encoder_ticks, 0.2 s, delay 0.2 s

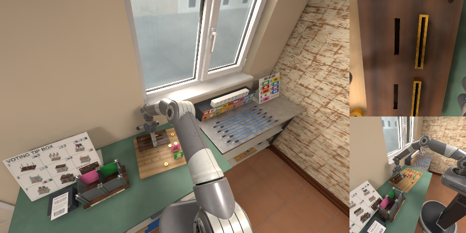R joints -6 70 23 63 -44 59 6, 723 217 73, 1 0 -100, 98 19 1, 152, tips 0 -92 176, 30 90 178, 0 90 178, -30 90 178. Torso joints 869. Base. Camera 21 144 962, 71 -11 -70, -15 -99 0
1978,2850,2307,2769,1545,2720,2115,152,0,-92,176,30,90,178,0,90,178,-30,90,178,869,0,0,2048

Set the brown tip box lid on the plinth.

1972,2879,2301,2754,1546,2701,2121,152,0,-93,176,30,89,178,0,90,179,-30,89,178,869,0,0,2048
